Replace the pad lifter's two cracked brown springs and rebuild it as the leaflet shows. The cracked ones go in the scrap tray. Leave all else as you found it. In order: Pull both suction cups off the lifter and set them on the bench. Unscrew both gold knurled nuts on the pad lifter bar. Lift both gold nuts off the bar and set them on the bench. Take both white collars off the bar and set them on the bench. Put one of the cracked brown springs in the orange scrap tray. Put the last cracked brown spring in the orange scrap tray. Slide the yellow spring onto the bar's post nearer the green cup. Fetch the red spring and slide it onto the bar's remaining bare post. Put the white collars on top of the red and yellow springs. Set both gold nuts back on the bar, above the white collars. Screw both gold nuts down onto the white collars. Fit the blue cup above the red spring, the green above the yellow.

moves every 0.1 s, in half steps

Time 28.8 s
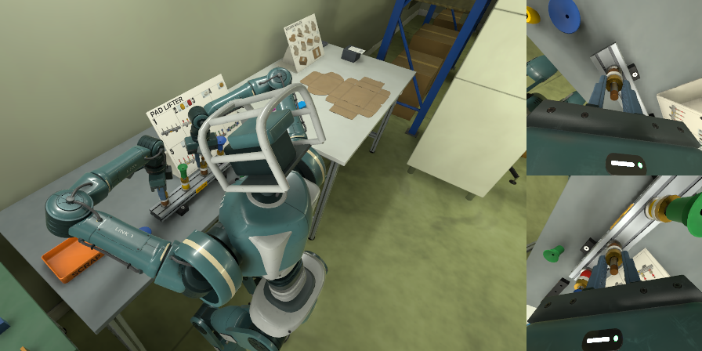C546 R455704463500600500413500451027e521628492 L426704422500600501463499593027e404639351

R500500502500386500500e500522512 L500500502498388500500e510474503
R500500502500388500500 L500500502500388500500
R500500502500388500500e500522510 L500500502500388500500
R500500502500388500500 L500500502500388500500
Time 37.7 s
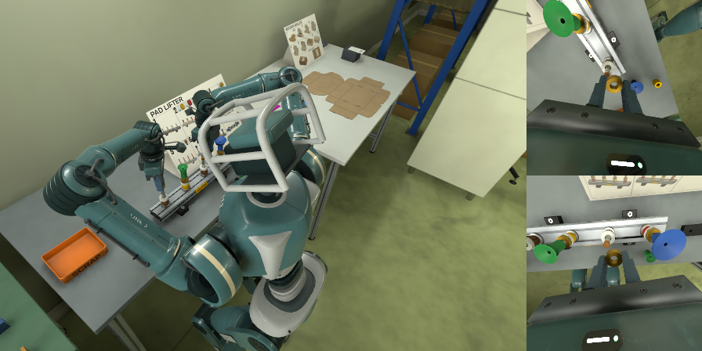C546 R462689463499600501548500588027e529627493 L428688418499600501510501400027e419613347

R575552501500562500500e562524520 L518528446500602500500
R573574501500564500500 L520542450498602500500
R565582500498564500500 L519548452498602500500e470534471
R557588499498564500500 L517552456500602500500e472536473
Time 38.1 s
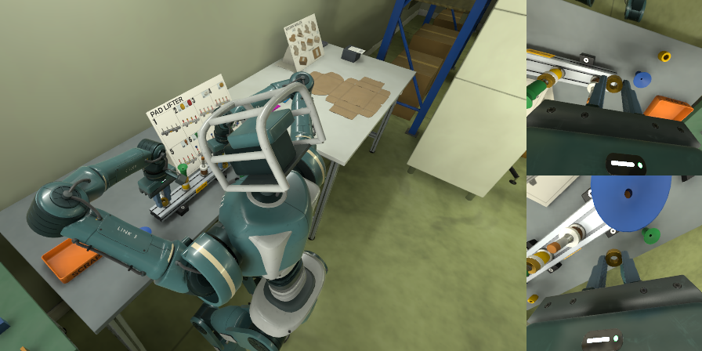C546 R477706464499600500583500556027e541633496 L432697407499600500438500421027e412619339

R547590499500564500500e519516507 L516554460500604498500e473540478
R532586501500558500500e500506502 L514556464500604498500e474542484
R518578501500548500500e482502501 L511560465500602500500
R508562499500530500500e474498500 L510562471500602500500
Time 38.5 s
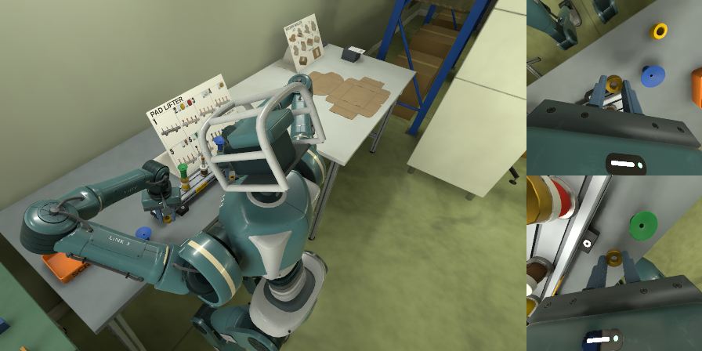C546 R483724464500600500598500520027e542636498 L434710399500600500401500487027e406628335

R502544500e476498498 L510564475500602500500
R500528500 L507564481500600500500
R500518500 L506562489500592500500
R500510500 L503552494500558498500
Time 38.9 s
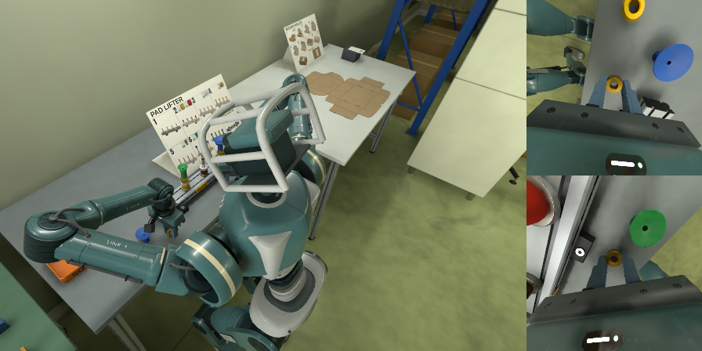C546 R483729464499600501598500518027e538636498 L436724396499600500416500554027e402638336

L500542498e494518511
L498530502
L500520502
L500510500500500500500
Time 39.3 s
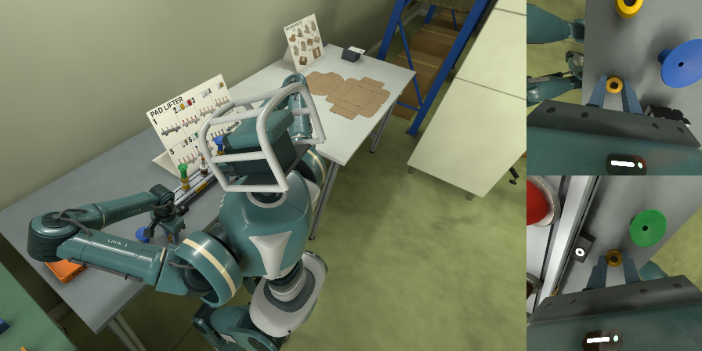C546 R483729464499600501598501518027e538636498 L436729396500600500418500557027e401641338

hold
L500504500500500500500
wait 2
R500504500500500500517 L500504500500500500517
hold
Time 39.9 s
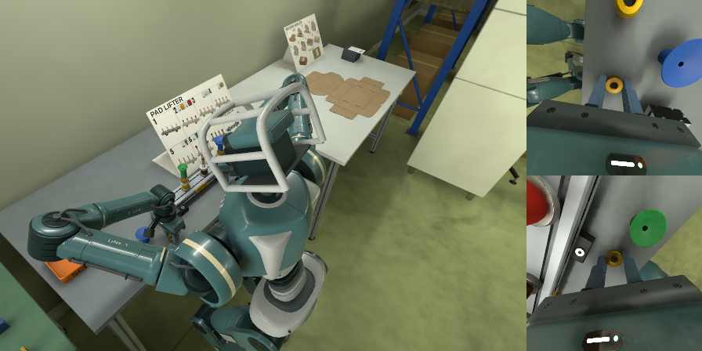C546 R483729464499600501598500518034e538636498 L436730396499600500418499557033e401641338

R500504500
hold
R500496500 L500496500
R500480502 L498480500
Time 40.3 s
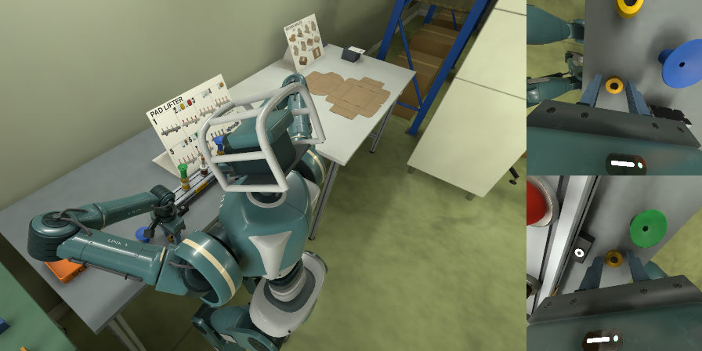C546 R483729464500600501598500518044e538636498 L436729396499600500418500557044e401642338

R498458502500496500500 L498458502500506500500
R490432500500476500500 L497432504500536500500
R482416501500456500503 L497412508500568500503
R470410499500444500500e508476489 L494402515500582500500
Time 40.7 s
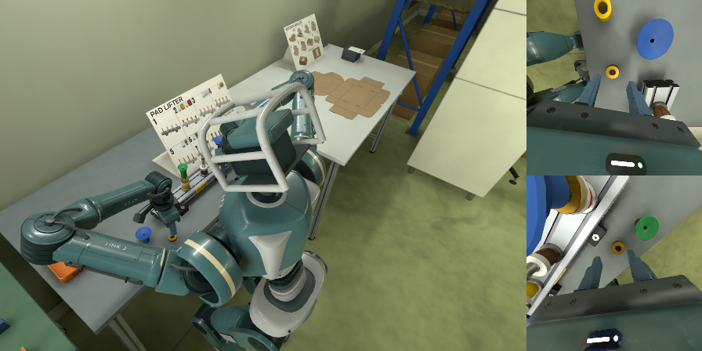C546 R480714464499600501592501539047e542631496 L435713397499600500441499581047e403636334

R460412500500442498500e490476488 L490404525500586500500
R449416500500442498500 L484408540500588500500
R441422499500444498500 L480418554498588500500e508484529
R434428498500450500500 L475432569498588500500e507490550
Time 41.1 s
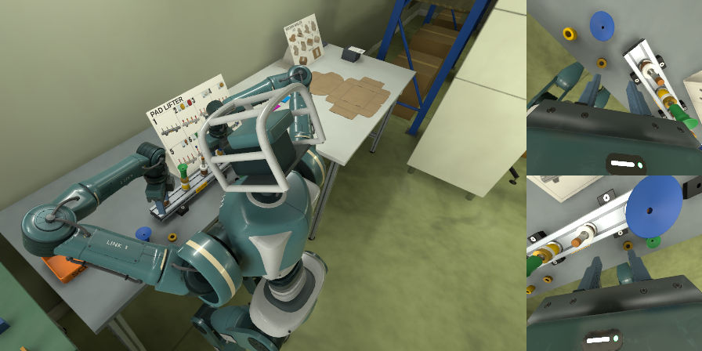C546 R469696464500600501568500573047e538625493 L432694406499600500502500600047e405632335

R429440499500460500500 L472452579500586500500e507500562
R431470500500478500500 L471482581500582500500e504514565
R439504499 L473508571500572500500
R464534500 L483534544500544500500
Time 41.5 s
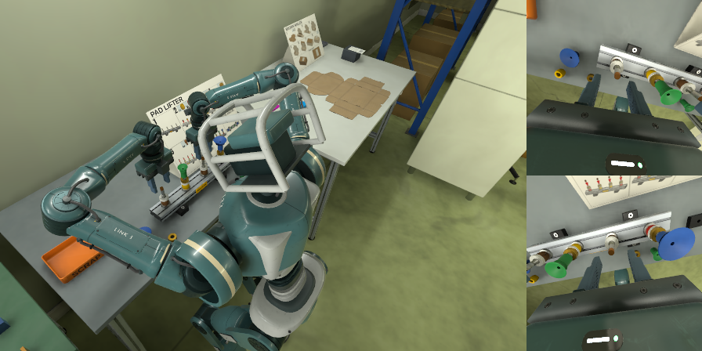C546 R455692463500600500557500582047e526623489 L426692422500600500555500584047e406634349

R488550500 L494550515502516500500
R500556500 L500556500
R500556500 L500556498
R500550500 L500552500
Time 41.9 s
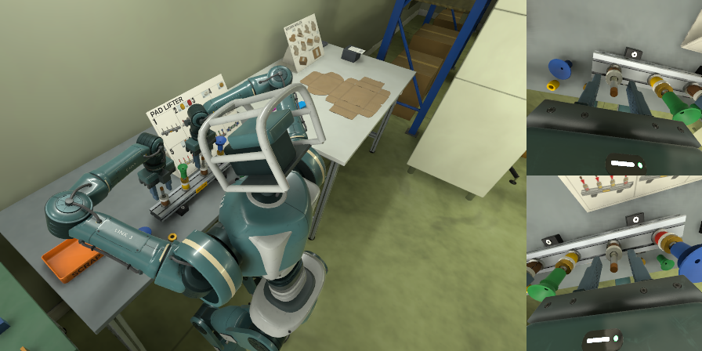C546 R454703464500600500557500582047e522626490 L426703423500600500557500582047e404640351

R500540500500500500460 L500540500500500500460
R500522500500500500460 L502522500500500500460
R502508500500500500460 L500508500500500500460
L500500500500500500466
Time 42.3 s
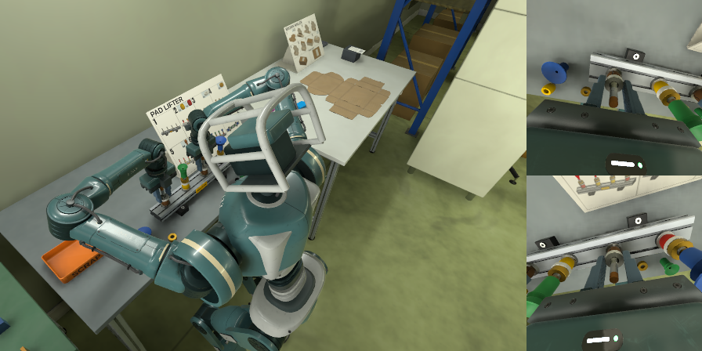C546 R455707463500600500557500582031e520627491 L426708423500600500557500582031e403643352

hold
L500500500
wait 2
R500480502 L498480500
R500458502e512492500 L498458500e507474495
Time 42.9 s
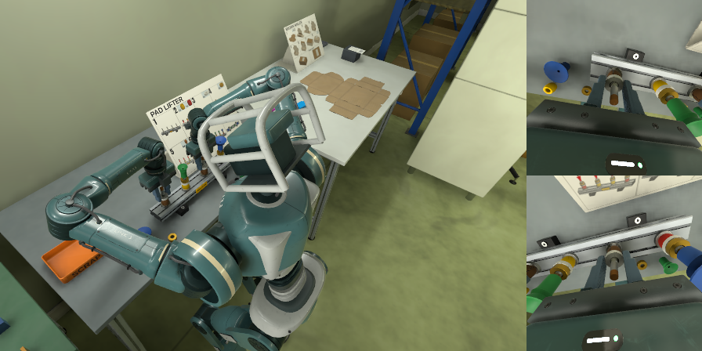C546 R454705464500600500557500582031e521627491 L425705423500600500557500582031e403642351

R500446502 L500446500
R500446502 L500444502
R500444502 L500446502500500500500
R502446498 L505450497
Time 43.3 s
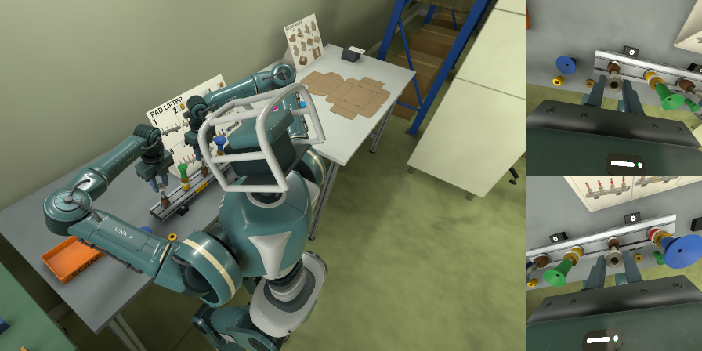C546 R455693464500600500557500582031e524624490 L426693423500600501557500582031e405636350

R525462484 L525464482
R548484467 L548484465
R561516457 L563516457
R561548459 L563548457e497502491
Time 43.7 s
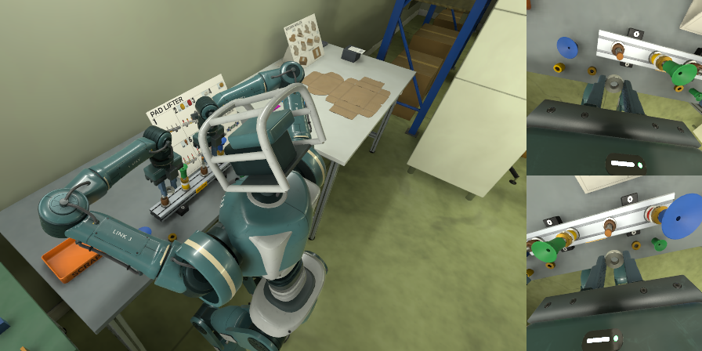C546 R465692457500600501557499582031e530621489 L436693415499600501557500582031e405633347

R552574465e510520516 L552574463e494514499
R538586474e494528515 L538586474e491526509
R527592482e480528513 L527594482
R518592489e470528512 L518594487
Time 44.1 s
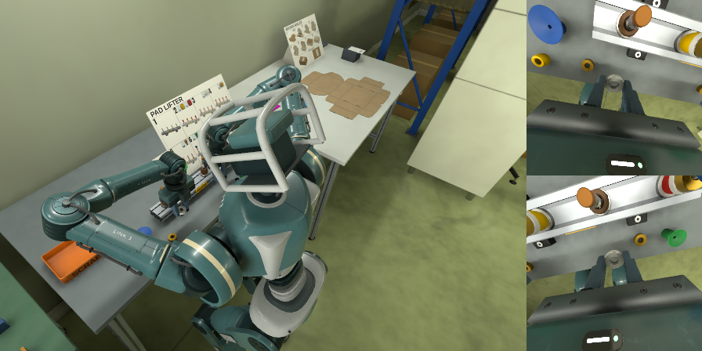C546 R472711452500600501557499582031e529626492 L444711410500600500557500582031e404638348

R511588492 L511588492
R505578497 L505578497
R502560498 L502560498
R500544500 L500544500
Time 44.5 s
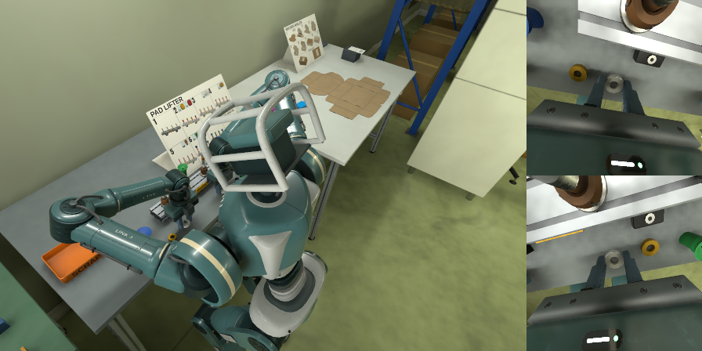C546 R473726451500600500557499582031e521631493 L445727409500600500557500582031e402647352

R500528500 L500528500
R500518500 L500520500
R500510500 L500510500
hold
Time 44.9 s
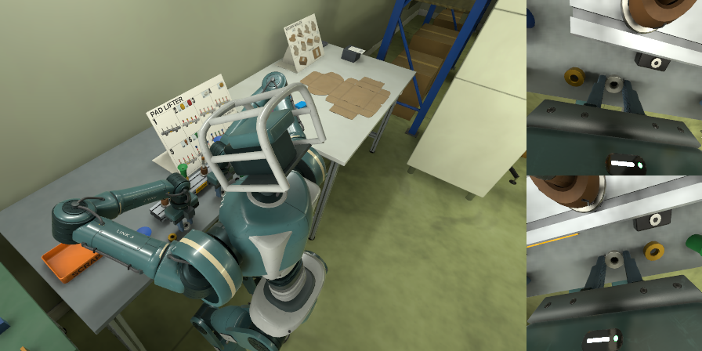C546 R473730451500600500557500582031e519633494 L445730409500600501557500582031e402649353

hold
R500504500500500500515 L500506500500500500515
hold
hold
R498500500
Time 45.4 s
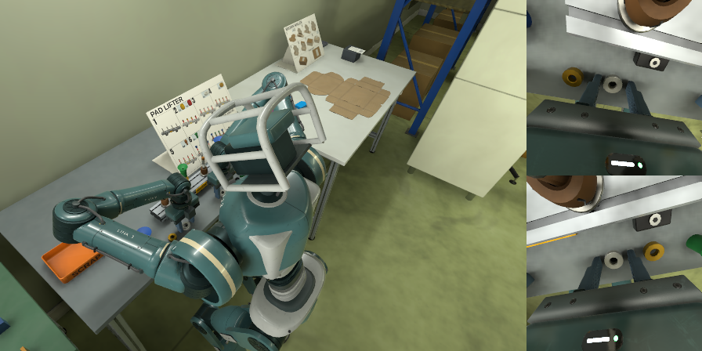C546 R474730451500600500557500582046e519633494 L445730410500600501557500582045e402649353

hold
hold
R500490500 L497494495
R498474502 L494474497
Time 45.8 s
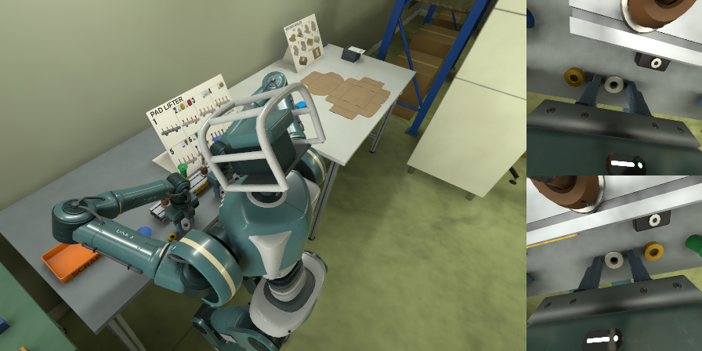C546 R473729451500600501557500582046e519633494 L445729409500600500557500582046e402649353

R499448506 L494446501
R502422514e554476502 L491424505
R506408525 L486414510
R510410538 L479412517e510456485
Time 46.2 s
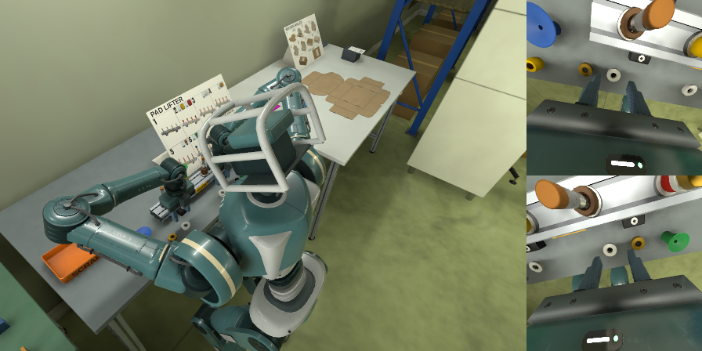C546 R474712455500600500557500582046e530628493 L442713411500600501557499582046e403642349

R513414550 L470414522
R513418561 L464416525
R514424567 L459424528
R517430573 L452428533
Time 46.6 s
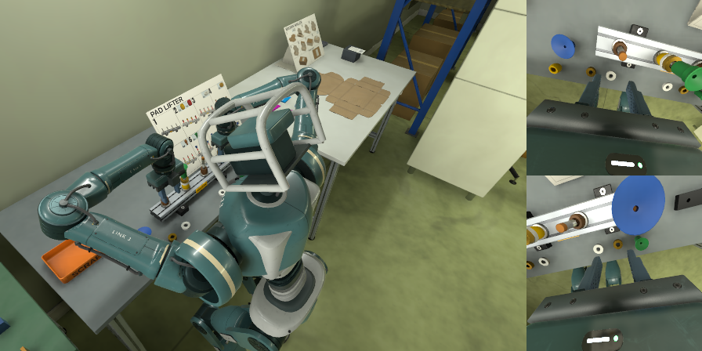C546 R477694468500600500557500582046e546627494 L434695416500600501557499582046e405635347

R518434578 L452450535
R518438580 L454482533
R520444584e536520503 L464520525e502508516
R521448588 L482552511
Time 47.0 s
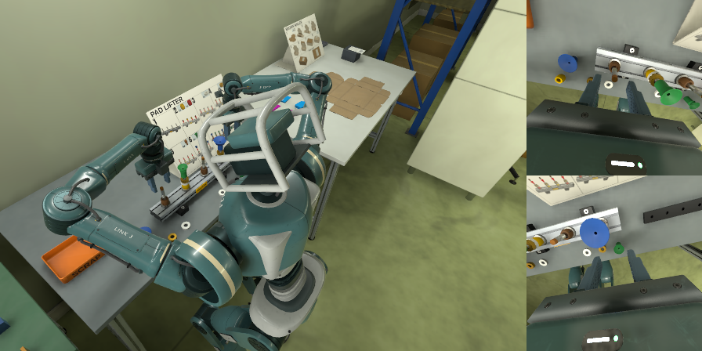C546 R482681486500600500557500582046e556631494 L425693422500600500557500582046e405635350

R521456590 L498568502
R519468588502498500500 L500570500
R517486575 L500568500
R512510554 L502560500
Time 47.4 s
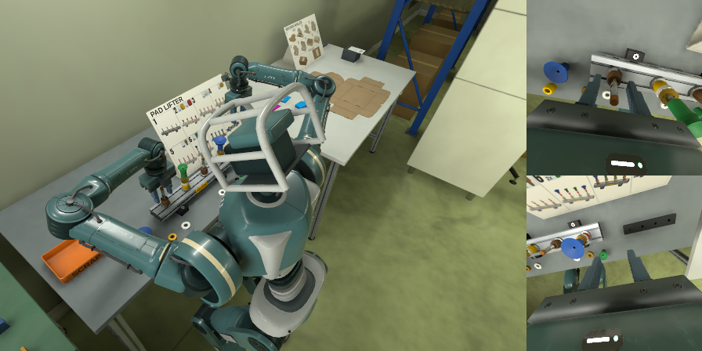C546 R486675503499600500556501583046e560633494 L426708422500600500557500582046e403641351

R505518531 L500544498
L500518500
R500502502
L500500500
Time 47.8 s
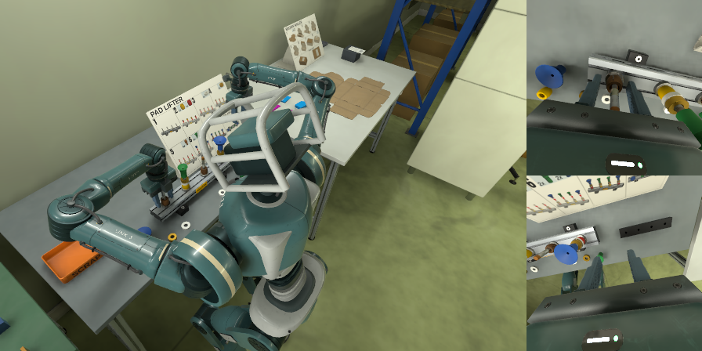C546 R486677505499600500557500582046e560635494 L426712422500600500557500582046e403644352

L500500500500500500460
L500500500500500500460
L500500500500500500460
L500500500500500500467
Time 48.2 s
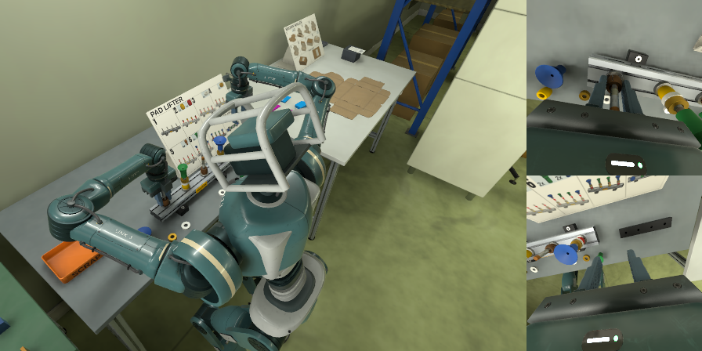C546 R486677505500600501557500582046e560635494 L426712422500600501557500582027e403644352

hold
hold
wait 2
L498478500
L498456500
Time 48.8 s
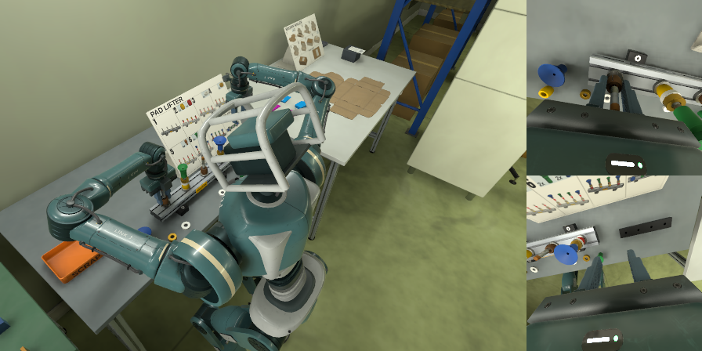C546 R486677505500600501557500582046e560635494 L426709422500600501557500582026e403644352

L498446500
L498444502e509468495
L500444500
L498444500
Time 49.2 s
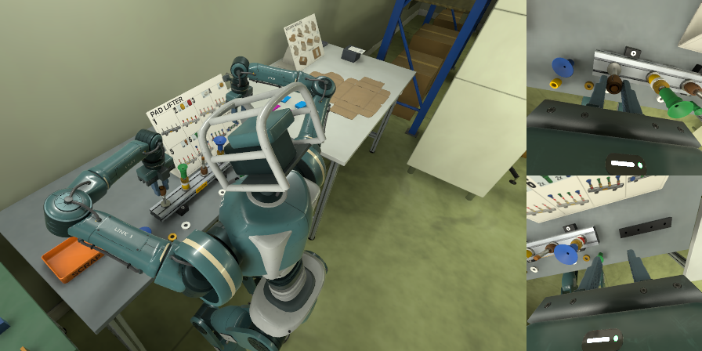C546 R486677505499600501557500582046e560634494 L426697422500600501557500582026e404638350

L498444500
L494448497
L475468478
L450492458
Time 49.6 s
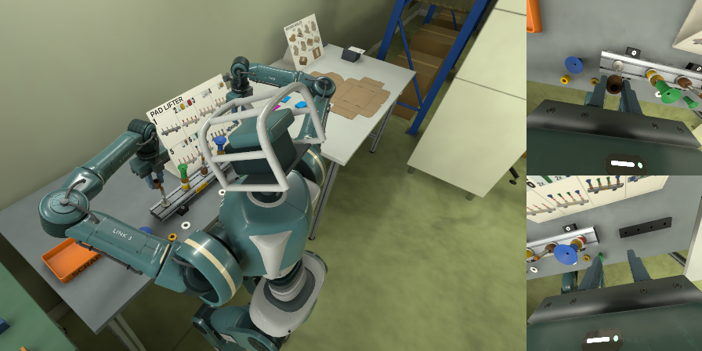C546 R487677505499600501557500582046e560635494 L422689419500600501557500582026e405634347

L432508445500498500500
R500500500 L426518440e488514433
L427524438
L426524440
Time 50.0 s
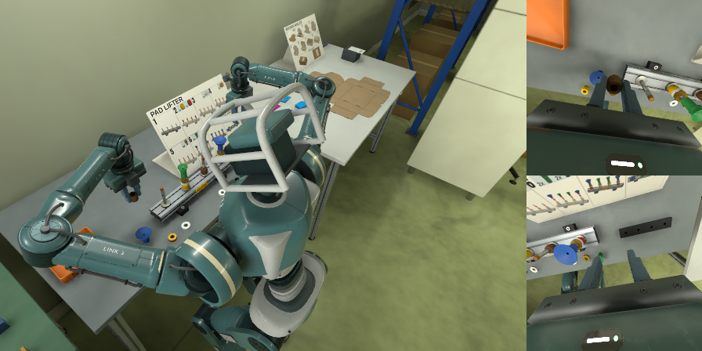C546 R487677505499600501557500582046e560635494 L406692406500600501556499583026e402638333

L424526440
L425526438
L427526438500498500500
L424528440e504518448
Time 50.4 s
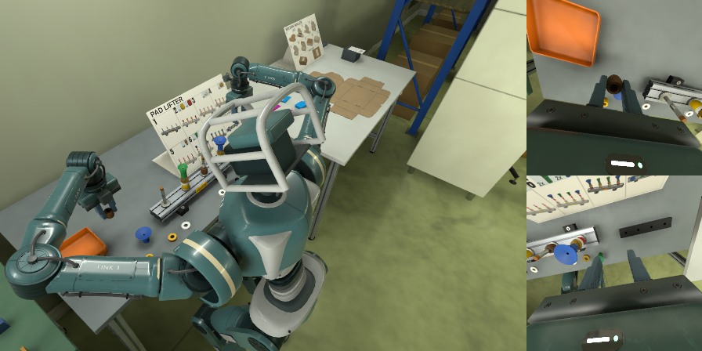C546 R486677505499600501557500582046e560635494 L391697395500600501556499583026e401644320

L424530440
L426528442500498502500
L426532440
L428534440
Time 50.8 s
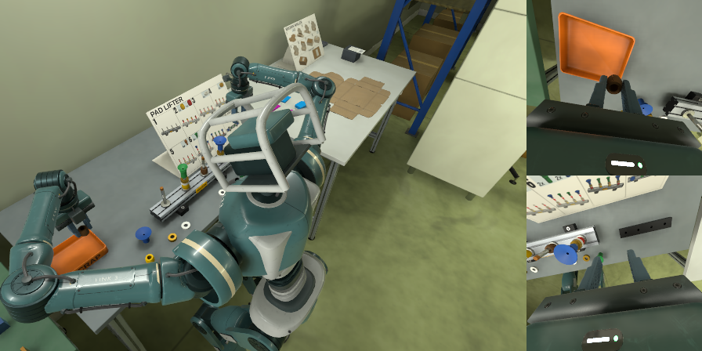C546 R486677505499600501557500582046e560635494 L373705380500600501555500583026e402649311

L432534443
L437532448
L449530462
L465526474
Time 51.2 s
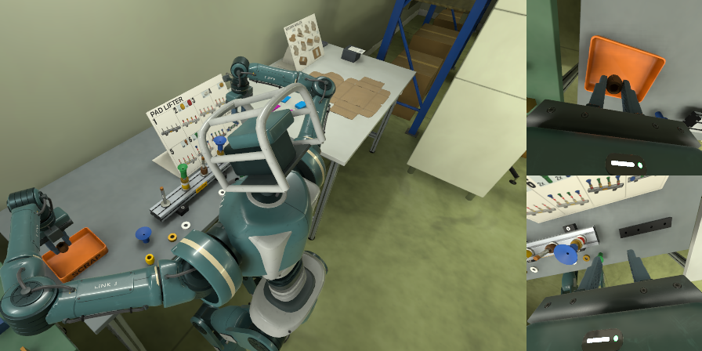C546 R486677505499600501557500582046e560635494 L361712370500600500555500584026e402653307

L484514487
L497504495500498500500
hold
hold
hold
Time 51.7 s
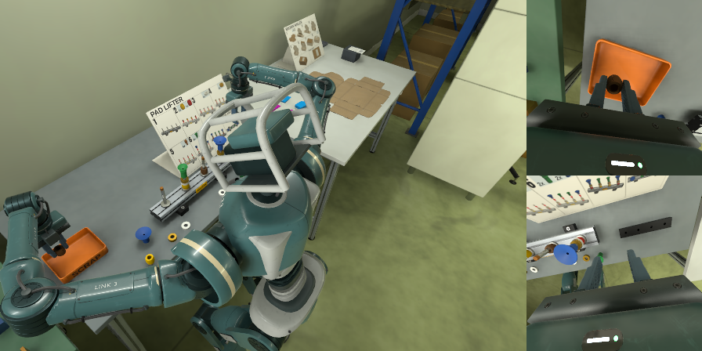C546 R486677505499600501557500582046e560635494 L360713369500600500554500584026e402654307

L504520499e500500498
L507542497
L504552499
L502552500
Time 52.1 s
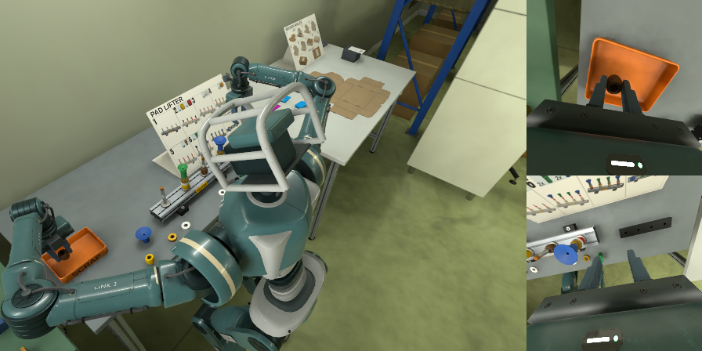C546 R486677505500600501557500582046e560635494 L361720369500600500554500584026e402656306

L500542500
L500530500
L500516500
hold
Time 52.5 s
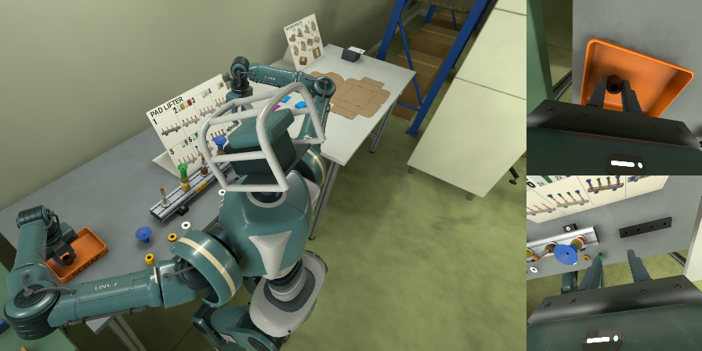C546 R487677505499600501557500582046e560635494 L361727369500600500554500584026e401658307

hold
L500502500500500500513
hold
L500502500
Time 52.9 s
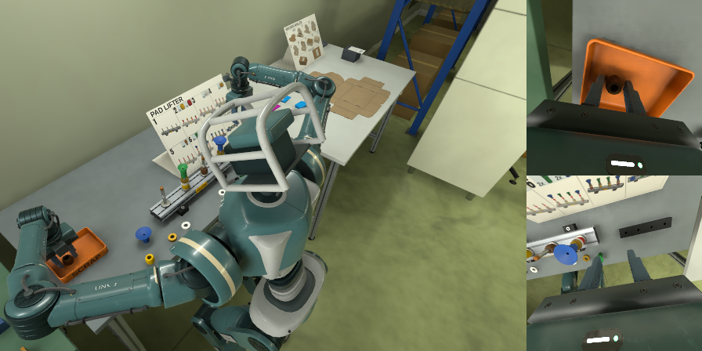C546 R486677505500600501557500582046e560635494 L361727369500600500554500584039e401658307

hold
L500492500
L500480502
L500466502
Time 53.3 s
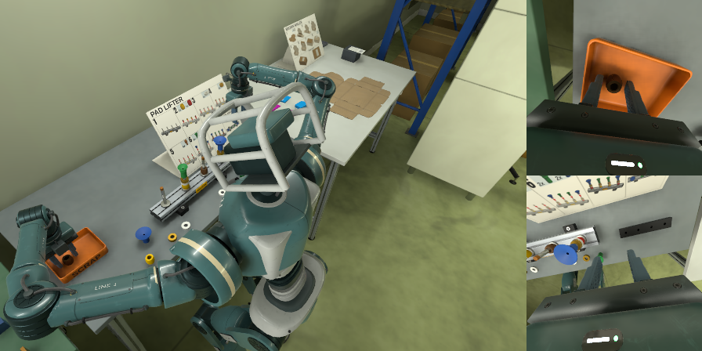C546 R486677505500600501557500582046e560635494 L361725369500600500554500584039e402658307

L500456500
L514448514500500500505
L540446541
L560446560e496472524
